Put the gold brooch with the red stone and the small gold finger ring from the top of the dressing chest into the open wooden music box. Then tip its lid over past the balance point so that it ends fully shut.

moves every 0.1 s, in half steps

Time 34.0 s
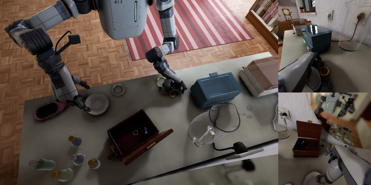C562 R465622310535593511521504402049t515503624i515591625m506543574r490540566l478539560e397605369 L553668339501580440400503502031t517485607i516421608m506456574r490460566l479461559e558661421

Lt500497499i501505499
Lt500495499
hold
Lt500495500i501505500
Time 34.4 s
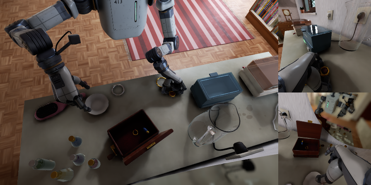C562 R465622310535593511521504402049t515503624i515591625m506543574r490540566l478539560e397605369 L553668339501581441400503502025t517481606i517426607m506456574r490460566l479461559e558661420

Li500505500
Li500505500
Lt499498500i500505500
Lt499498500i500505500
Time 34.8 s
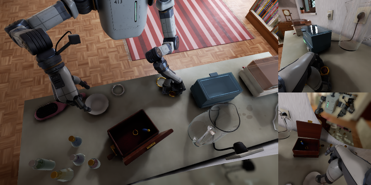C562 R465622310535593511521504402049t515503624i515591625m506543574r490540566l478539560e397605369 L553668339502581441400503502019t518478606i517432608m506456574r490460566l479461559e558661420

Lt499500500i500501500
Lt499497499i500503498m500500499r500500499l500500499
Lt499496499m500500497r500500497l500500498
Lt500495499i501505498l500500497
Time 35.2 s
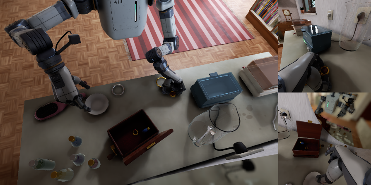C562 R465622310535593511521504402049t515503624i515591625m506543574r490540566l478539560e397605369 L553668339501581441400503502018t518477606i517431608m506456572r490460564l479461558e558661420

Lt499495499i501507498m500500497r500500497
Lm500500497r500500497l500499498
Lt499494498i501508497m500500497l500499498
hold
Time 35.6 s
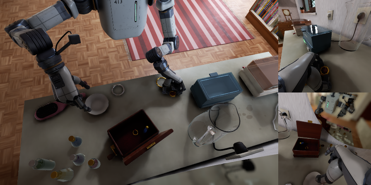C562 R465622310535593511521504402049t515503624i515591625m506543574r490540566l478539560e397605369 L553668339501580441400503502018t518477607i517431608m506456568r490460561l479460555e558661420

L500502500t500493498i502509497m500500497r500499498l500499498
L500494500t500492497i502510496m500500497r500499498l500499498
L498478498500508496500
L496464496500520492500t499493497i501509496m500499498r499499498l500499498
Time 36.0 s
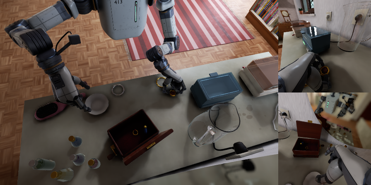C562 R465622310534593511521504402049t515503624i515591625m506543574r490540566l478539560e397605369 L553665339500581441400505507018t518477607i517432608m506456565r490459559l478459553e559661420

L494460492502528490500t499496498i500506498m500499498r499499498
L490460486502532488500
L485462480500534486500r500499499
L479468477500534486500i501506498e528480485
